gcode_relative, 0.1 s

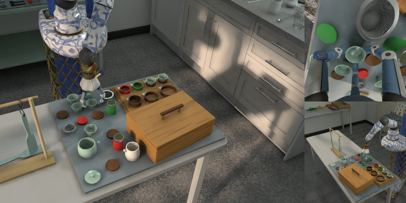R 464 -13 47, 0 0 -100, 100 9 0, 53, tips 0 -34 147, 31 17 147, -30 18 146. Base. Camera 1551 -265 979, -68 36 -64, 43 90 6

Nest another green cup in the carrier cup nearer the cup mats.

G91 G1 X0.0 Y0.0 Z0.0 A0.0 B0.0 C0.0 S44.4
M100 (thumb) 0.0 1.6 0.0
M100 (index) -2.2 -0.1 0.0
M100 (middle) 1.2 -0.6 0.0
